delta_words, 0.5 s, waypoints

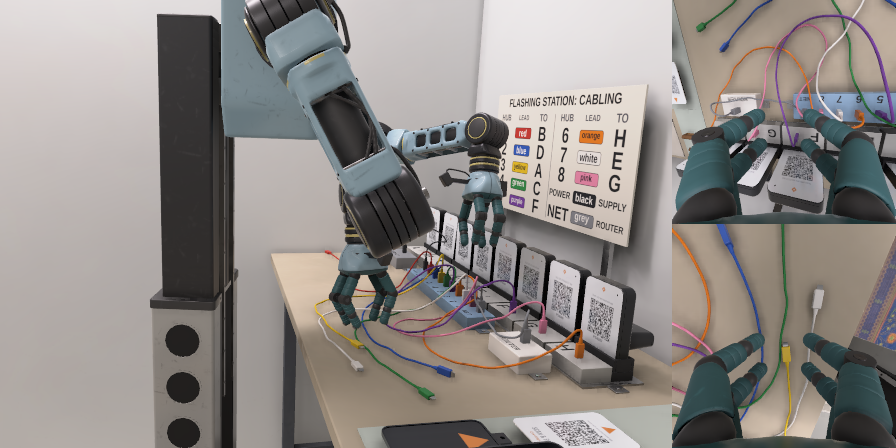R 64 345 970, 8 99 -15, -89 0 -45, 39, tips 19 -28 131, 19 28 131, -19 28 131, -19 -27 131. L 293 224 1108, -7 96 -28, -14 27 95, 39, tips 19 27 131, 19 -27 131, -19 -27 131, -19 27 131. Base. Camera 407, 1 18 98, 100 -3 0

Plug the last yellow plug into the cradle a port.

R right 0 tipaway 0t500500500i500500500m500499500r500501500 L left 95 up 33 away 3 tipnear 29 cw 6 tipright 6 open 1i500500500m500500500r500500500 B500500500
